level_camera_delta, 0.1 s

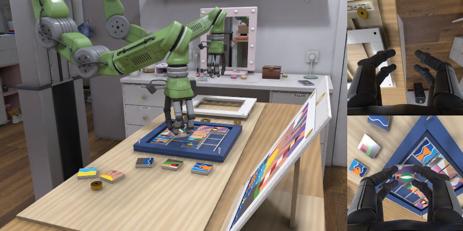R 7 318 936, 0 100 -1, -34 1 94, 28, tips 18 -21 146, 18 22 146, -18 22 146, -18 -24 147. L 196 276 1596, 0 100 0, 45 0 89, 39, tips 18 27 147, 18 -28 146, -18 -28 146, -18 28 147. Base. Camera 400, -1 29 96, 100 3 0

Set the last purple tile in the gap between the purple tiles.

R518502562501530500485t500512496i500481493m500481493r500521492 L500500500500500500500t500501500i500500500m500500500r500500500 B500500500
